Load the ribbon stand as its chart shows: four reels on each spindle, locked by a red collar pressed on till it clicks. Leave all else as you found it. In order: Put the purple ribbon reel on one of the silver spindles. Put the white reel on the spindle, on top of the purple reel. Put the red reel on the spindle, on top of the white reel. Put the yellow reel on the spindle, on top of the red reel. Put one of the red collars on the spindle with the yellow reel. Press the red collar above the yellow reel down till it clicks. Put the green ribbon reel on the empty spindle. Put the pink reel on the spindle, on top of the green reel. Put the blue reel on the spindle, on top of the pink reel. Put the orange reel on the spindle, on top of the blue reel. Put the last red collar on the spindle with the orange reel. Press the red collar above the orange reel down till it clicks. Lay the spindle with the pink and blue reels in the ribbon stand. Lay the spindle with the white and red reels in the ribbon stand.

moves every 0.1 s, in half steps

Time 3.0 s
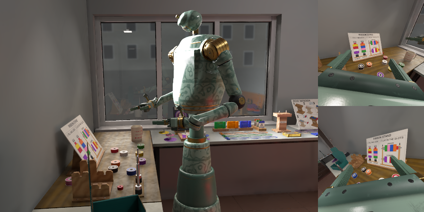C508 R454575706432513428429514569110e557535751 L498575591411507545546512588110e610548591

hold
L513488497
L536470491
L558452485
L574440481
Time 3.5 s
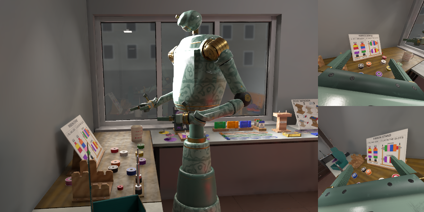C508 R454575706432513428429514569110e557535751 L507568589411508545546512588110e618544590

L582434481
L582432481
L582430481e574440502
L582430481e570436509
L582432481
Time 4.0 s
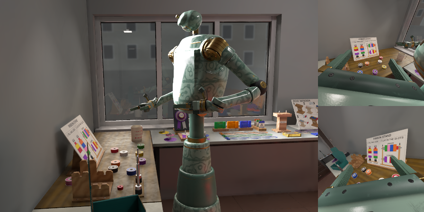C508 R454575706432513428429514569110e557535751 L528550584411508545546512588110e638529589

L583432480e560430517
L583432480e546440542
L582430481e532454563
L580432483e520464568
L576436482e511472563
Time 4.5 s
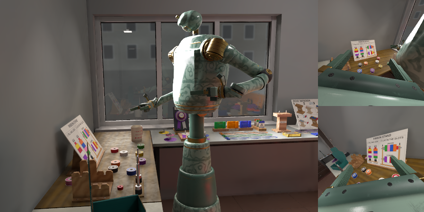C508 R454575706432513428429514569110e557536751 L550533579411508545546512588110e650514601

L564448485e504480551
L549462489e500488535
L529476492e498498520
hold
hold
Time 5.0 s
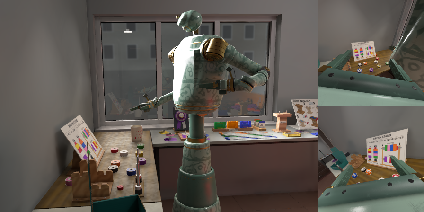C508 R454575706432513428429514569110e557536751 L559526577411507545546512588110e651511609

hold
R498496499 L500498500
R487490494499502502500
R468478487496504505500e481504501
R450464478495508509500e468506503
R434448469493510510500e457508507
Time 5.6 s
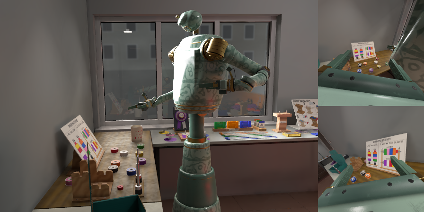C508 R450572704430510429431513571110e553536751 L559525577411507545546512588110e650510609

R422436461491514510500e448510506
R414426457492516508500e438508506
R413418453491516504500e429506507
R415414447489516501500e421502507
R424418444491514495500
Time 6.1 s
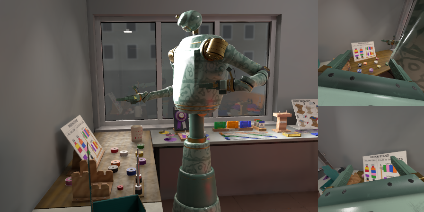C508 R429553693421500439439515578110e536538753 L559525577411507545546512588110e650511609

R436426440495512488500
R450434440499510483500e412482509
R465446440506506479500e415476507
R483462441513502477500e417470508
R499474450518500474500e422464511
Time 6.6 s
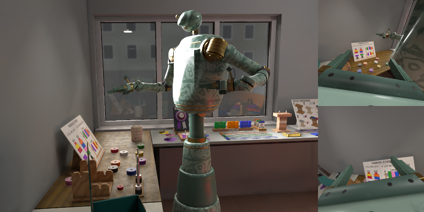C508 R415535675416512446450522584110e513533754 L559525576411507545546512588110e650510609

R511486460524498474500e430458512
R523496471530494475500e437456511
R528504483532494476500e447456512
R531508492533494478500e453458512 L500500500
R531508500530494483500e464462511
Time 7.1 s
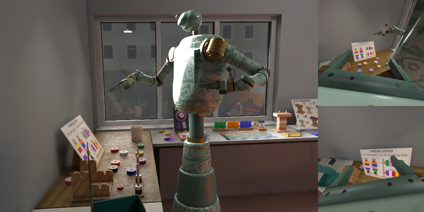C508 R420534669424543451451511586110e498523757 L559525577411507545546512588110e650510609

R528508506527494487500e473468509
R523506508522496489500
R517504507517496492500
R509502505
R502500501502500499500
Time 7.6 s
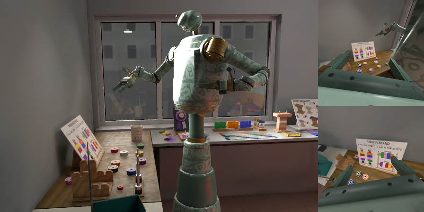C508 R425536670430557458448500586110e493517758 L559525576411507545546512588110e650511609

R500500500
hold
hold
hold
B498503499
B496509498
